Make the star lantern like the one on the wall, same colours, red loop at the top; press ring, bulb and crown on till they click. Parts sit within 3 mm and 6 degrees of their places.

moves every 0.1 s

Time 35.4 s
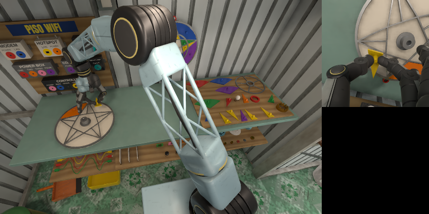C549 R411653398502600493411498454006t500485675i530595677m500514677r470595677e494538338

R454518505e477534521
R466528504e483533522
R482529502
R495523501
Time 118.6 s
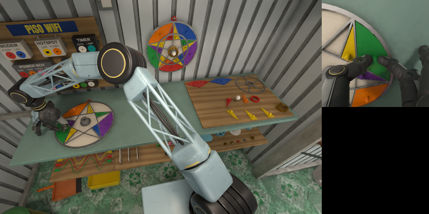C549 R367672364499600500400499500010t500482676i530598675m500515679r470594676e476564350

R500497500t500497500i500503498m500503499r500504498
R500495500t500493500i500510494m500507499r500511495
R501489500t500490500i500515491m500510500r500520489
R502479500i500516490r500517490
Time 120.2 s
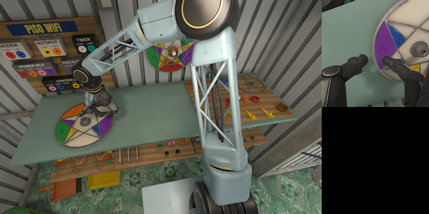C549 R437653373499600501401498517031t500472676i530623659m500526678r470624657e530526341

R567500510499506499500e541481479
R567500510500506499500e539483478
R566500509500507499500
R564500508499506499500
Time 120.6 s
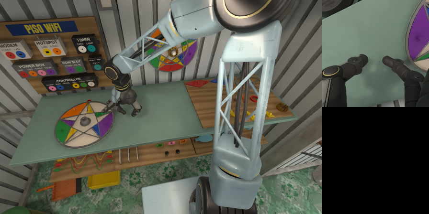C549 R466652377499600501403498526031t500472676i530623659m500526678r470624657e547518331

R563501508499506499500e522484470
R564500509500506499500e512483464
R565499509500506499500e504483462
R566500509499507499500e497485463
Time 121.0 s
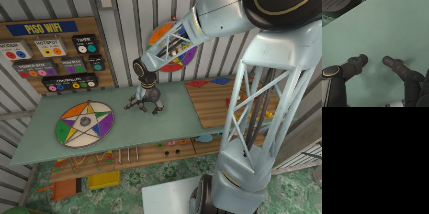C549 R494653381499600501406499535031t500472676i530623659m500526678r470624657e554511316

R566500509500507499500e495488468
R566500509500506499500e497491475
R566500509500506499500e498494482
R564500509500506499500e499497487
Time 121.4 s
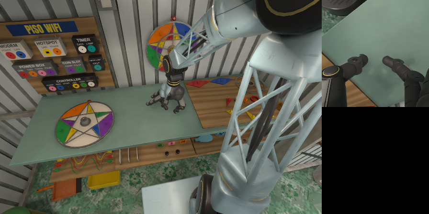C549 R522653384498600500410498544031t500472676i530623659m500526678r470624657e553507304

R563499509500506499500e502498492
R563500509500507499500e503500497
R564501509500507499500e505501500
R563500508500506498500e507502503
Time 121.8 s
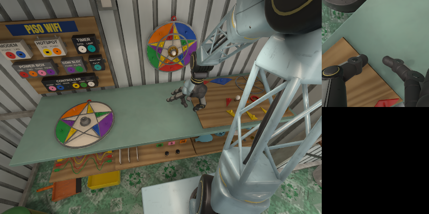C549 R550653388498600500415498552031t500472676i530623659m500526678r470624657e555506302

R563500509500506499500e507502507
R563500510500506499500e508503510
R564501509500505499500e509505512
R566501509500504499500e510506515
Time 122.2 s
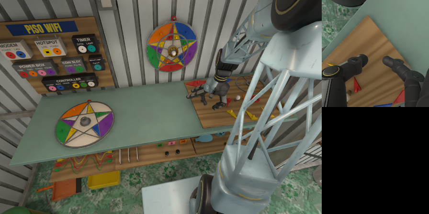C549 R578653392498600500419498559031t500472676i530623659m500526678r470624657e559507306

R566501509500504499500e510507518
R566501510e510508522
R562506509500502499500e511511526
R555515508e512513529
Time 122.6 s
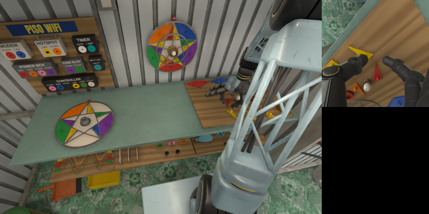C549 R605655395498600500421498562031t500472676i530623659m500526678r470624657e564511315

R540522506e512514528
R519524503e507511522
R504520500e500507515
R499510500e497503507
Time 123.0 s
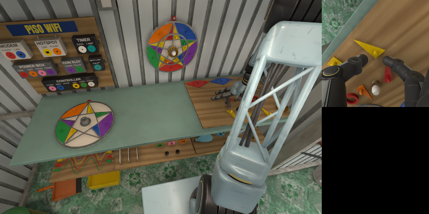C549 R613664396499600500421499562031t500472676i530623659m500526678r470624657e567516325

R499502500500500499500e498501501
hold
R499500500
hold
Rt500502500i500502498m500499500
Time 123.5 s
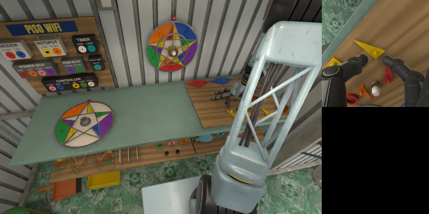C549 R613663396500600500421500562031t500472676i530623659m500526678r470624657e567516325

R499505500t500505500m500495500
R499511500t500505500
R500514501t500505500m500495500
R500513500t500505500m500495500
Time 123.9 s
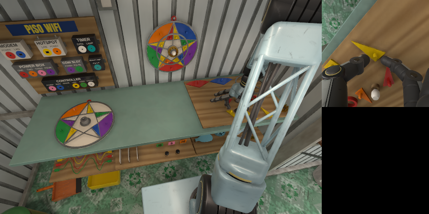C549 R613667397500600500421500562021t500476676i530622659m500521678r470624657e567517327

R500510500t500505500m500495500
R500507500t500505500m500495500
Rt500505500m500495500
Rt500505500m500495500
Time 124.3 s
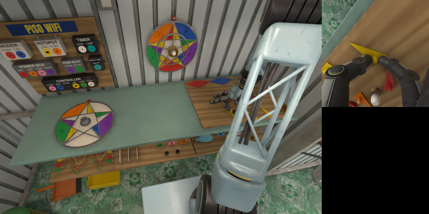C549 R613670397500600500421500562011t500482676i530622659m500516678r470624657e568519329

Rt500505500m500499500
Rt500502499i500502498m500495498
Rt500507497i500499500m500486494r500495504
Rt500512494i500496503m500477489r500493506
Rt500514494i500493505m500476489r500492506
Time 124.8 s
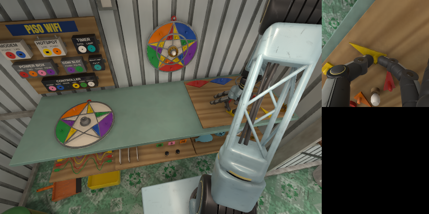C549 R613670397500600500421500562006t500484676i530617663m500514678r470621660e568518329

Rt500514494i500494504r500492506
R500499500t500512495i500496503m500480491r500492506
R500492500t500506498i500498501m500489496r500492505
R499482500r500492505
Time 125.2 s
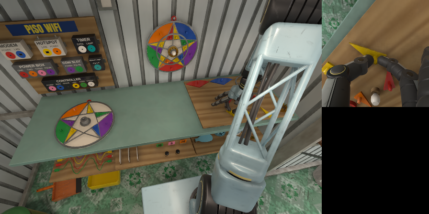C549 R613669397500600500421500562006t500484675i530607671m500514678r470611667e568518328

R493468499t500506498m500489496r500492505
R485461498r500492505
R469467495500499499500t500507497m500488495r500492505
R454479492500498500500t500509496m500486494r500492504
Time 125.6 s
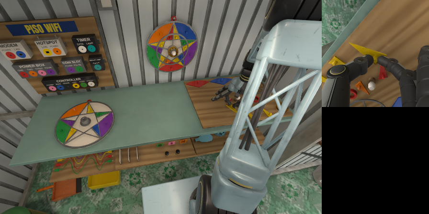C549 R606655396500600501421500561007t500484676i530602674m500514678r470601673e562512318

R445490491499497500500t500508497m500487495
R444496491499496500500t500507497m500488495
R443500491500495501500t500506498m500489496r500497501
R443500490500495501500
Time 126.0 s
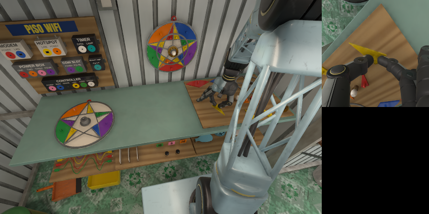C549 R582653392500600501418500557007t500484676i530602674m500514678r470596676e554508308

R444500490500494501500t500508497m500487495r500499500
R443500491500494501500t500507497m500488495
R444500490500494501500t500508497m500487495
R444500490500493501500t500507497m500488495
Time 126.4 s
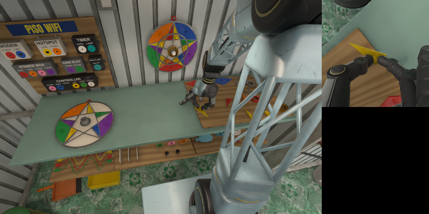C549 R557653388500600501413499549007t500484676i530602674m500514678r470594676e549506302

R444500491501493501500t500508497m500487495
R444500491500494501500t500507497m500488495r500499501
R443500491500494501500t500506497m500489496
R444500491500494501500t500508497m500487495r500500501
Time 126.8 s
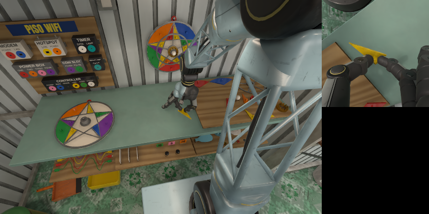C549 R532653384500600501409499541007t500484676i530602674m500514678r470594677e544505299

R444499490500494501500t500510496m500485494
R444499490500493502500t500509497m500486495
R444500491501493502500t500507497m500489495
R444500491501494501500t500508497m500487495r500501499
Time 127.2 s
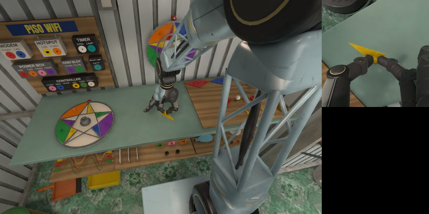C549 R508653380498600502405498532006t500484676i530602674m500514678r470595677e539505298

R443500491500494501500t500507497m500489495
R444500491500494501500m500489496r500500499
R444500491500494501500t500508497m500487495
R444500490500493501500t500507497m500489495r500499500
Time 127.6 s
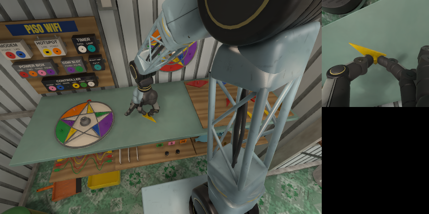C549 R484653376498600502403498523006t500484676i530602674m500514678r470594676e532507302

R444501491501493501500m500489496
R444500491501494501500t500508497m500487495
R443500490500494501500t500507497m500489495e476507508
R444500491500494501500m500489496
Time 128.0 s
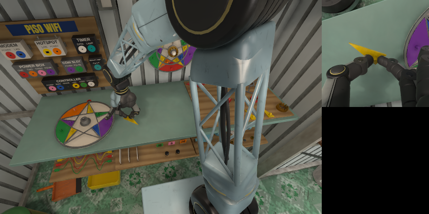C549 R459653372498600503401497513006t500484676i530602674m500514678r470594676e523510306

R444500491501494501500
R444500491501494501500
R444500490501495501500e480512518
R444500490500496501500e482514522
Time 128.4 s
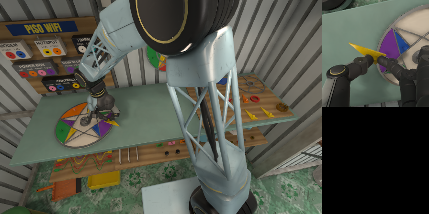C549 R435653368498600504400497505007t500484675i530602674m500514678r470594676e512515312

R445502492500497502500m500488495r500501500e480517524
R445506491500497501500t500509497m500486494e477520524
R452515492t500510496m500483493e476523526
R462525494t500512495m500481492e477524526
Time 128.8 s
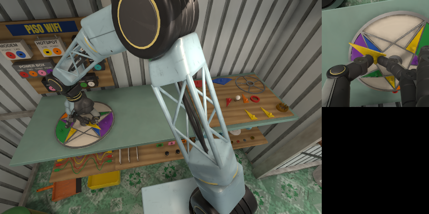C549 R412656364497600503400497501006t500484676i530602674m500514678r470595676e502524323

R479528497t500513494m500479490e484518519
R493524499t500515493m500477489e493512514
R500514499r500499500e500505509
Rt500513495m500480491
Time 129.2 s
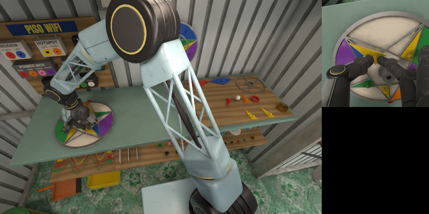C549 R406666363497600503400497501005t500485675i530602674m500513678r470595676e497530329

R501500500t500508497i500505497m500487495r500499501
R501499500500500501500t500506498m500490496
Ri500505497
hold
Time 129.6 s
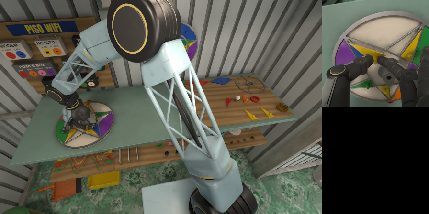C549 R406666363496600503400496501007t500484676i530605672m500514678r470594677e498530329

R500501500i500503498r500500499
R501504500501501501500
R502507500502501502500
R501507500502501502500
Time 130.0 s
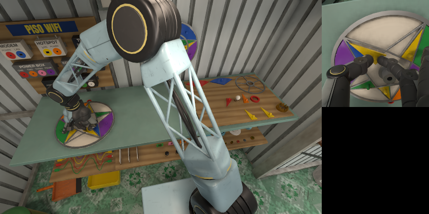C549 R406668363494600505400494502007t500484676i530606672m500514678r470594676e497530329

R500506500
R500505500
R501504500
R503502499
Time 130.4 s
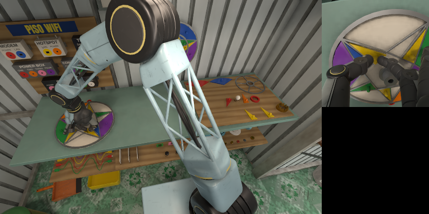C549 R406670363494600506400494502007t500484676i530606672m500514678r470594676e497530329

R504501497
R503501498499500498500
R500502500498500497500
R498503501498500496500
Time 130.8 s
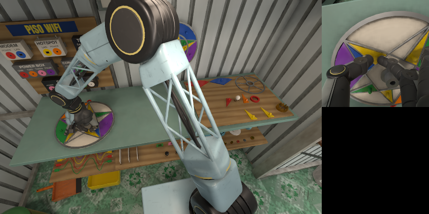C549 R407671362496600504400496503007t500484676i530606672m500514678r470594676e496531330

R498503501498500496500
hold
hold
Rt500507497m500488495
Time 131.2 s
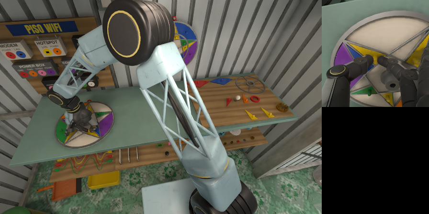C549 R407672363500600502400500503007t500484676i530606672m500514678r470594676e494533331

Rm500489496
Rt500505498m500492497
Rt500502499i500501500m500497499
R500501500t500499500m500501500
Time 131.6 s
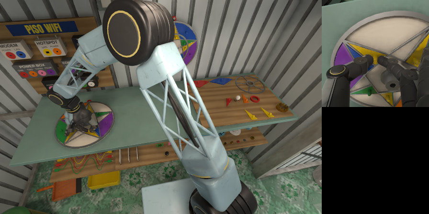C549 R407672363500600502400500503007t500484676i530606672m500514678r470594676e494533331

hold
R500500500t500499500i500500501
R500499500t500499500i500498501m500501500
Rt500497500i500501500m500503500r500502499
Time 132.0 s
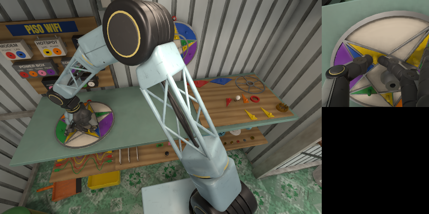C549 R407672363500600502400500503010t500482676i530605672m500516678r470594676e494533331

R501498500t500493500i500507495m500507499r500510495
R501496500t500490500i500511493m500509499r500520489
R500489500i500516489m500508500
R501480501i500511492r500514491
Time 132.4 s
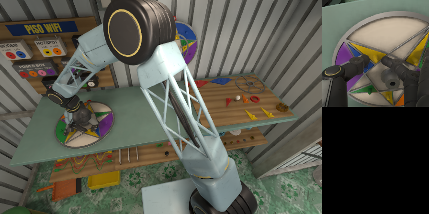C549 R407669363499600503400499503027t500474676i530612668m500524678r470611667e495532330

R508468502r500511492
R518460503500501500500i500508493r500510493
R536466505500503500500r500507494
R552479508499506500500
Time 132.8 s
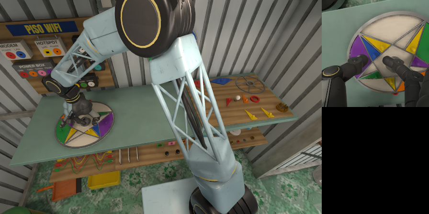C549 R415655364499600503400499504031t500472676i530621661m500526678r470623659e505523325

R562491511499509500500i500505496
R564497511499512499500r500501499
R564500510499515499500i500503497
R564501510500517499500
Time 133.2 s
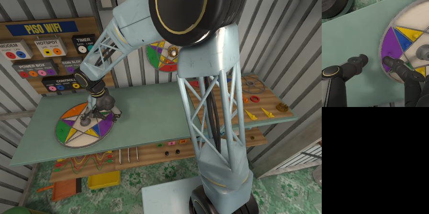C549 R442653368499600502402499522031t500472676i530624657m500526678r470624657e521515317

R565500510500519500500r500501500
R564500510499520500500
R564500511499520499500
R563500511499520499500
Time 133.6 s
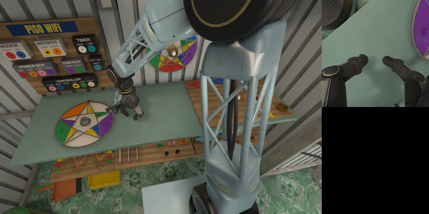C549 R470653373499600502413498549031t500472676i530625657m500526678r470625657e532509308

R563500510500521499500
R564500510500521499500
R564500510499520499500
R564500511499520500500
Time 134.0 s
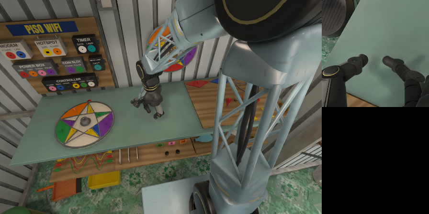C549 R497653377499600501432499573031t500472676i530625657m500526678r470625657e540506302

R564500511500520500500
R563499510500521499500
R563500509500521499500
R564500509500520499500
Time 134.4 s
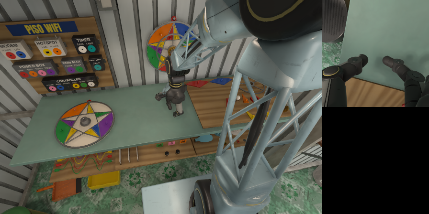C549 R525653381499600501458498591031t500472676i530625657m500526678r470625657e546505298

R564500507499520499500
R564500506499520499500
R564500505500520499500
R564500503500520499500
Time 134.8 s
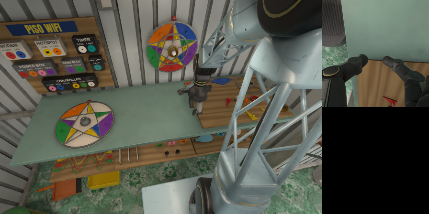C549 R553653384499600501487499599031t500472676i530625657m500526678r470625657e551505299

R564500502500521499500
R564500503500521499500
R564500503500520499500
R564500503499520499500
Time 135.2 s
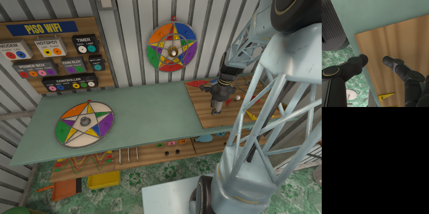C549 R580653385499600500518500598031t500472676i530625657m500526678r470625657e556506302

R564500503499519499500
R562500502500517499500
R562500502500515499500e513508518
R563500502500514499500e512510523
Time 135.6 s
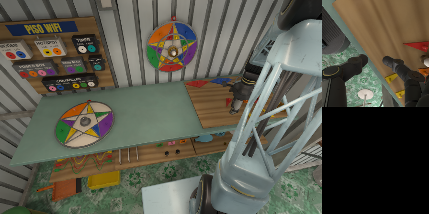C549 R608653386499600500543501590031t500472676i530625657m500526678r470625657e563509310

R564502503500511499500e512512527
R564503503500507499500e513514530
R558510502500504499500e513517534
R549519502e511520537
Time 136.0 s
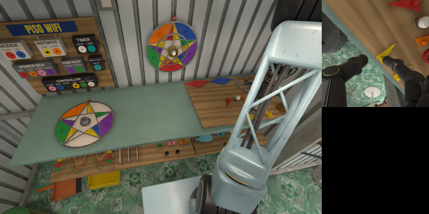C549 R635655386499600500554501584031t500472676i530625657m500526678r470625657e569515323

R531524501e508518530
R512523501
R501514500
R498506500
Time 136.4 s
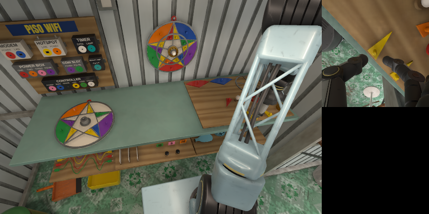C549 R643663387500600500554501584031t500472676i530625657m500526678r470625657e572521332

hold
hold
R499505501t500501500m500499500
R498511501500501500500t500504500m500495500
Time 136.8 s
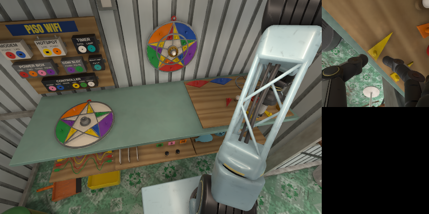C549 R643664387500600500554500584031t500472676i530625657m500526678r470625657e572521333

R498514500t500505500
R499512500t500505500m500495500
R500509500t500505500m500495500
R500507500t500505500m500495500e497503506
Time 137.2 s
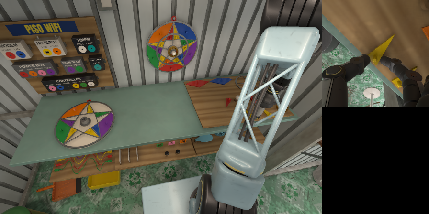C549 R642669387500600500555500583020t500477676i530625657m500520678r470625657e574523335

Rt500505500m500495500e496502505
Rt500505500m500495500
Rt500505500m500495500
Rt500499500m500495500
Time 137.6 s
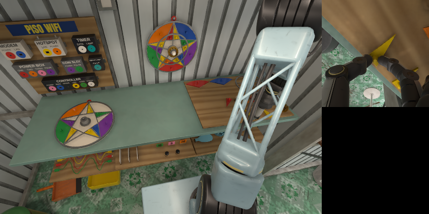C549 R642670387500600500555500583009t500482676i530625657m500515679r470625657e573524336

Rt500502499i500499501m500495498r500499501
Rt500506498i500495505m500491496r500497503
Rt500509497i500493506m500490496r500495505
Rt500509497i500493506m500490496r500494505
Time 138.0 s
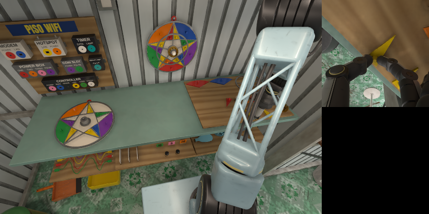C549 R642670387500600500555500583007t500483676i530620661m500513678r470621660e573524336

R500499500t500509497i500494505m500488495r500494505
R500491500t500510496i500494505m500487494r500496503
R499480500m500486494r500498501
R492467500t500511496i500498501m500484493r500499501
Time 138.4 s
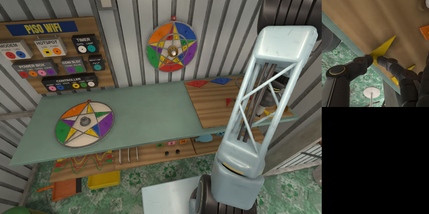C549 R642665387500600500555500583006t500483676i530614666m500513678r470611668e572522334

R481460500500499500500
R463467500500498499500t500512495i500499500m500482492r500501499
R448481500500497499500
R440492500499496500500t500513495i500502498m500480491r500499500
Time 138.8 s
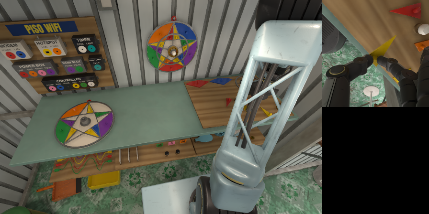C549 R624653387501600501552499585006t500483676i530607671m500513678r470608670e562514322

R438497500499495500500t500514494i500503498m500479490r500501499
R438500500499494500500
R438500500500492500500t500515494i500503498m500478490r500503498
R438500500500491500500
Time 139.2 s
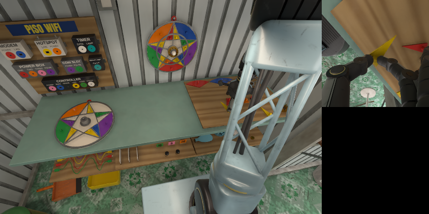C549 R597653387502600500543499590006t500484675i530606671m500513678r470605672e552509312

R438500500499490500500
R438500500499489500500
R439500500499489500500
R439499499500489500500i500502499m500477489r500502498
